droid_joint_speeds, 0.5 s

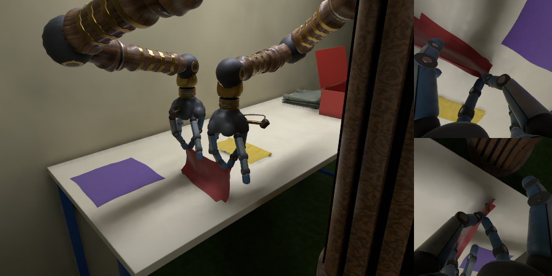R joints 35 65 -116 132 53 -87 31, 377 -14 115, 1 5 -100, 31 95 5, 0, tips 0 -10 180, 116 0 177, 0 8 180, -116 0 177. L joints 20 75 -106 99 71 -79 -26, 591 -29 115, 1 5 -100, 34 94 5, 0, tips 0 11 181, 116 0 177, 1 -8 181, -116 0 177. Torso joints 453. Base. Camera -215 594 533, 70 -62 -36, -68 -74 -4

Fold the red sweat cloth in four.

[0.34, 0.03, -0.26, 0.09, -0.24, 0.26, -0.14, 1.00, 0.000, 0.000, 0.000, 0.000, 0.000, 0.000, 0.000, 0.000, 0.000, 0.000, 0.000, 0.000, -0.28, -0.03, -0.04, -0.20, -0.05, -0.06, 0.12, 1.00, 0.000, 0.000, 0.000, 0.000, 0.000, 0.000, 0.000, 0.000, 0.000, 0.000, 0.000, 0.000, 0.001, 0.000, 0.000, 0.000]
